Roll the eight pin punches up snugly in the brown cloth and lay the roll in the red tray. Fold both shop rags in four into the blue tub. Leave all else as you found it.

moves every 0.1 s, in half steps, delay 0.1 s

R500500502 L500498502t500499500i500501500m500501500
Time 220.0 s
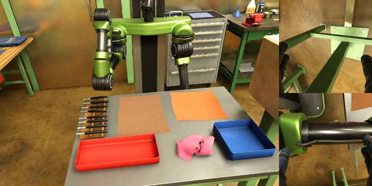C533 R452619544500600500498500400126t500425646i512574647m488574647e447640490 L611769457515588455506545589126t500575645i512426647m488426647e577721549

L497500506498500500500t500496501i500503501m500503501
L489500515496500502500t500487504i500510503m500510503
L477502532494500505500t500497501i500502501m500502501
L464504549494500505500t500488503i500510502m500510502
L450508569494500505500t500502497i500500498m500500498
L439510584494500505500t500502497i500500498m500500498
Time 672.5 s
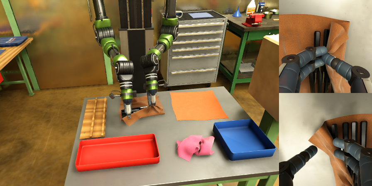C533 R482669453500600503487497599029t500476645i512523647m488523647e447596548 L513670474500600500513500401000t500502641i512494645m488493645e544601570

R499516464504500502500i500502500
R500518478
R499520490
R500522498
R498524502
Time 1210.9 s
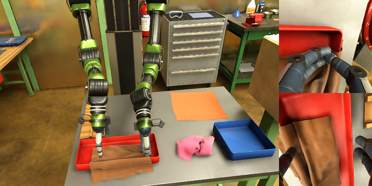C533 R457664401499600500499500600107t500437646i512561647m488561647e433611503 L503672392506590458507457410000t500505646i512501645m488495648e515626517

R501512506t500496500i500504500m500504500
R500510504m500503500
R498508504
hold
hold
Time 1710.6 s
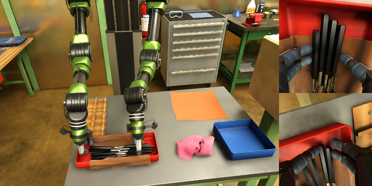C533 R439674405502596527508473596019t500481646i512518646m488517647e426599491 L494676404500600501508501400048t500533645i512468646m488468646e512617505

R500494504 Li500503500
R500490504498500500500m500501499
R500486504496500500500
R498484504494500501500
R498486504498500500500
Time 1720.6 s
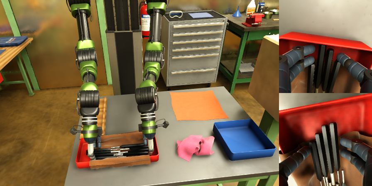C533 R448675399500600499499501600054t500464645i512535646m488535646e429611502 L506677404499600501513501401039t500529645i512473647m488473647e516619508

R496476502
R496482502t500501500 Lt500500501
hold
hold
hold
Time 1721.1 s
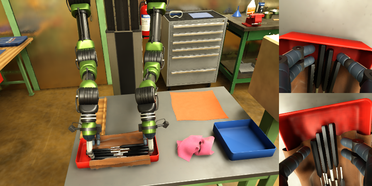C533 R447672399500600500499500600055t500463645i512535646m488536646e429611501 L506677404499600501513501401039t500529646i512473647m488473647e516619508

R498496502502502500500t500503500i500498500m500498500
R494496503504502500500 Lt500500499
R488496505506502499500t500506499i500495500m500495500
R483498508506502499500t500505500i500495500m500495500
R479498510506504499500t500504500i500495500m500495500
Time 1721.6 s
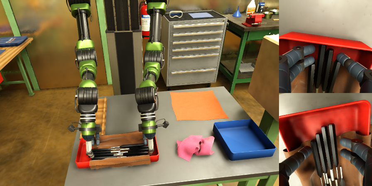C533 R447671399500600501500499600049t500467645i512533646m488533647e428610501 L506677404499600501513501401039t500529645i512473647m488473647e516619508

R477496510t500504500i500495500m500495500
R477496510504504500500t500504500i500495500m500495500
R479498510504504500500t500502500i500499500m500499500
R479498510506504499500t500505499i500497499m500496499
R479500508t500501500i500499500m500498500
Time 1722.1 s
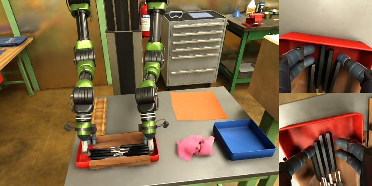C533 R442671400500600505502495600036t500473645i512526646m488527647e427611501 L506677404499600501513501401039t500529645i512473647m488473647e516619508

R479498508504502500500t500503500i500498500m500497500 Lt500499501
R479500508504502500500i500498501
R479500508504502500500t500503500i500496500m500496500
R481500508504502500500t500504500i500496500m500496500
R482500506504502500500t500501500i500498500m500499500
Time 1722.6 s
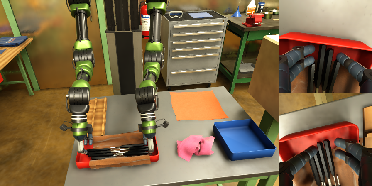C533 R438671402501600508504492600029t500477645i512524647m488523646e425611501 L506677404499600501513501401039t500529646i512473647m488473647e516619508

R484500505504502500500t500503500i500497500m500498500
R486502505504502500500i500497500m500497500
R490502505504502502500i500498500m500499500 Lt500500499
R494504505t500506498i500495499m500495499
R498506502t500501500i500499500m500499500
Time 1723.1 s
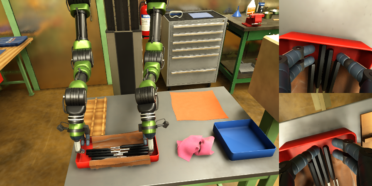C533 R435672402501599511505489599021t500481645i512519646m488519646e423611500 L506677404499600501513501401039t500529646i512473647m488473647e516619508

R500510502t500504499i500497499m500497499
R500514502t500499501i500499500m500500501
R500514502t500503499i500497499m500497499
R500510502t500497501i500501501m500500501
R500506502
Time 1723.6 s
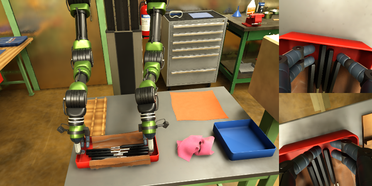C533 R435674402500599511506489599015t500484644i512516646m488517646e424610499 L506677404499600501513501401039t500529645i512473647m488473647e516619508

R502502504
R504500504 Lt500499501
R506498503
R508498503
R510498503
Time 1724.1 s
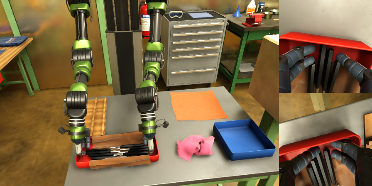C533 R436675402500599511506489599018t500482645i512517647m488517647e424610499 L506677404499600501513501401038t500528646i512473647m488473647e516619508

R512498503
R514498505
R514498505
R514498505
R512498503 Lt500500499
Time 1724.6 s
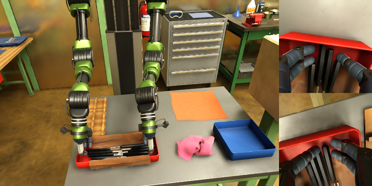C533 R438675403500599511506489599018t500481645i512517647m488517647e425610499 L506677404499600501513501401038t500528646i512473647m488473647e516619508

R512498503
R512498503t500500501
R514498505
R512498505500500498500
R510498505t500501500
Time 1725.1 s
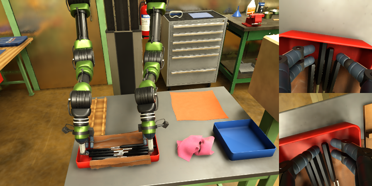C533 R440675403500599511506489599019t500481646i512517647m488517647e426609499 L506677404500600501513501401038t500528645i512473647m488473647e516619508

R504496504
R498496504t500501499 Lt500501501
R494494503
R490492503t500501499
hold
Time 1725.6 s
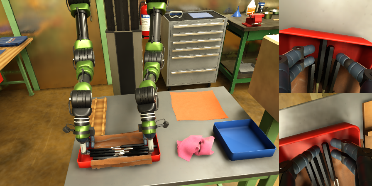C533 R440675403501599511506489599019t500481646i512517647m488517647e426610500 L506677404499600501513501401038t500528645i512473647m488473647e516619508

L500500502
hold
Rt500499500
Lt500501500
hold
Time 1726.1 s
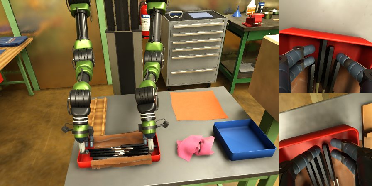C533 R439674403501599511506489599018t500482645i512517647m488517647e425610500 L506677404499600501513501401038t500528646i512473647m488473647e516619508

hold
R498496502498500500500 L504500502500502500500
R496492502496500500500m500501500 L508500503
R494488503 L512500503
R494488505496500500500 L512500503502502500500
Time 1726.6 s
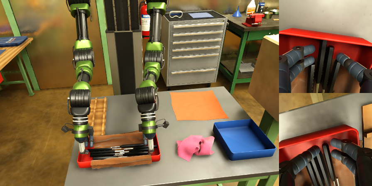C533 R439674403501599511506489599019t500481645i512517647m488517647e425610500 L506677404499600501513501401038t500528645i512473647m488473647e516619508

R496488504 L512500503502502500500
R498492502496500500500
R498494502 L506500503
hold
hold
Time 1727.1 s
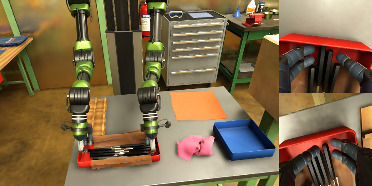C533 R438672403501600508506492599019t500481645i512517647m488518647e425612502 L508677404500600501512501401039t500529645i512473647m488473647e517620508

Lt500498500i500502500m500502500
Lt500492498i500506499m500506499
Lt500487497i500509498m500510498
Lt500484495i500513497m500513497
Lt500491497i500507498m500507498
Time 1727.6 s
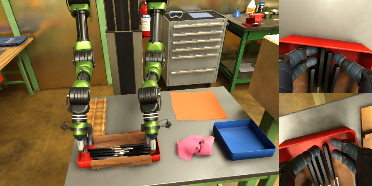C533 R438672403501600508506492600019t500481645i512517647m488518647e425612502 L509677405500600501512502401024t500520643i512479645m488479646e517620508

Lt500506503i500496502m500497502
Lt500506503i500497502m500497502
hold
Lt500502501m500501500
Lt500494498i500506498m500506498
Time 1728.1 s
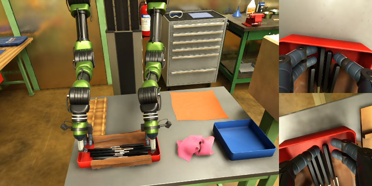C533 R438672403501600508506492600019t500481645i512517647m488518647e425612502 L509677405500600501512501401029t500523645i512477647m488477647e517620508

Lt500488496i500510497m500510497
Lt500486495i500511496m500511496
Lt500501501i500500501m500501500
Lt500497499i500504499m500504499
Lt500490496i500509497m500509497
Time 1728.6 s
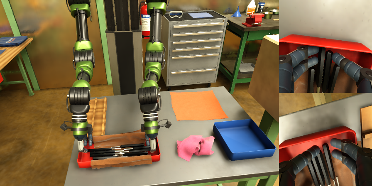C533 R438672403501600508506492600019t500481645i512517647m488518647e425612502 L509677405500600501512502401023t500520645i512480647m488480646e517620508

Lt500484494i500513496m500513496
Lt500485495i500512496
Lt500486495i500512496
hold
Li500512496
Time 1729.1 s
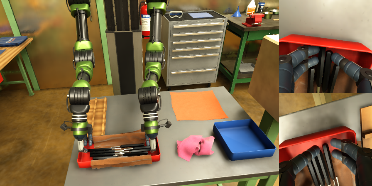C533 R438672403501600508506492600019t500481645i512517647m488518647e425612502 L509676404500600501512501401020t500518644i512482646m488481646e517620508

Lt500488496i500510497
Lt500496499i500504499m500505499
Lt500501501i500499500m500500501
Lt500503502i500498501m500499501
hold
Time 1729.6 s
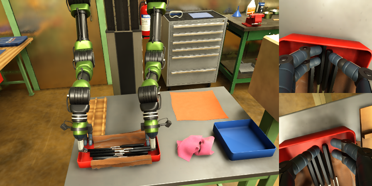C533 R438672403501600508506492600019t500481645i512517647m488518647e425612502 L509675404499600501511501401013t500515643i512485645m488484645e517619508

Lt500502501
hold
hold
Lt500499500
Lt500499500
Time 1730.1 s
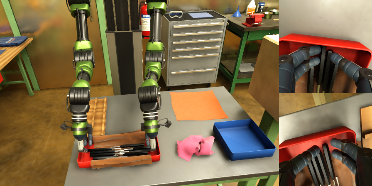C533 R438672403501600508506492600019t500481645i512517647m488518647e425612502 L509676404500600501512501401017t500517644i512483645m488483646e517619508

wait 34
Li500501500
hold
hold
hold
hold
hold
hold
hold
hold
hold
hold
hold
hold
hold
Lm500499500
R500500500 Lm500499500
Lm500501500
hold
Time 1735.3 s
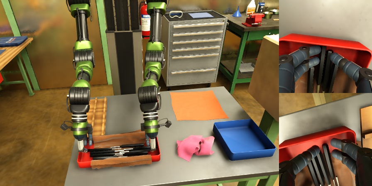C533 R438672403501600508506492600019t500481645i512517647m488518647e425612502 L509676404500600501512501401017t500517644i512483646m488482646e517619508

hold
L501508506500502500500m500501500
hold
L501508506502504500500
hold
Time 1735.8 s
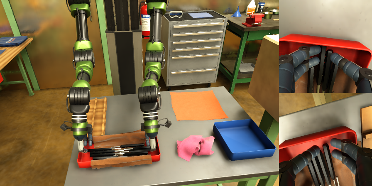C533 R438672403501600508506492600019t500481645i512517647m488518647e425612502 L509676404500600500511500401017t500517644i512483646m488482646e517620508

L499508506502504500500
L499506506
hold
L498506504502504500500
hold
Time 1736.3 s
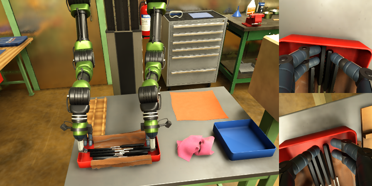C533 R438672403501600508506492600019t500481645i512517647m488518647e425612502 L509676404500600501509501400017t500517644i512483646m488482646e518620508

L498506504502504500500
L499506506500504500500
Li500501499
hold
R500498502
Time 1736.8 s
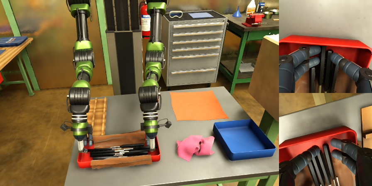C533 R438672403501600508506492600019t500481645i512517647m488518647e425612502 L508676404500600501507501400017t500517644i512483646m488482646e518620508

hold
Li500501500
hold
hold
hold
